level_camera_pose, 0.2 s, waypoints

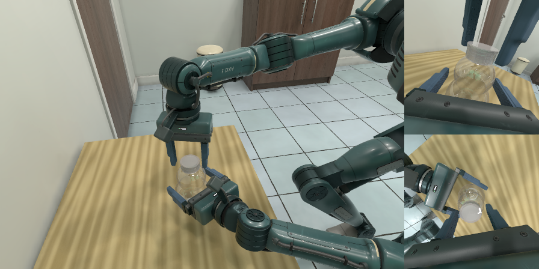R -47 382 428, 1 100 -1, -99 1 15, 64. L -51 454 432, -63 14 77, 77 0 63, 100. Camera 1044, -2 58 81, 100 4 0
R488596357501600499401501515064 L487614358437514577577500563100

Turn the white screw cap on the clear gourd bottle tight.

R489590357501600499401501515064 L489613356
